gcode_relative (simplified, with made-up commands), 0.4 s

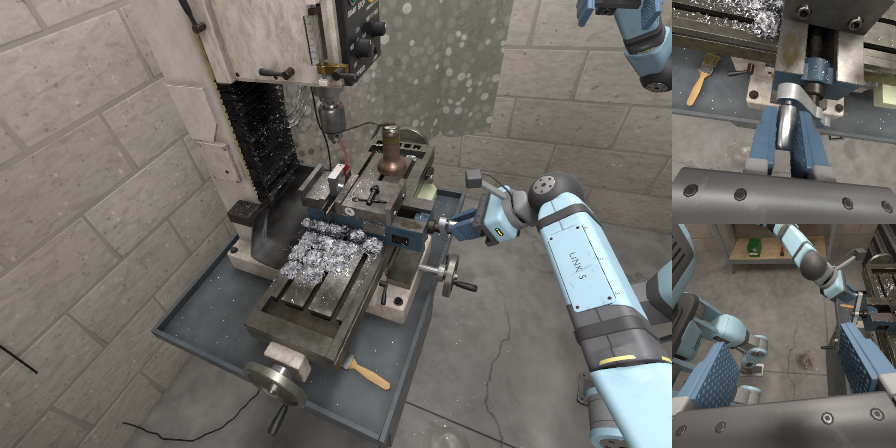R 434 -217 1293, -10 92 -39, 98 16 10, 94. L 611 134 1024, 76 0 -65, 0 -100 -1, 17. Camera 563 650 1540, 39 -60 -70, -90 -42 -13

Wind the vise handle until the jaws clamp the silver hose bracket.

T1 G91 G1 X0.0 Y-0.2 Z0.0
T2 G91 G1 X-0.4 Y-70.3 Z-6.3 A0.0 B0.0 C0.0 S14.4
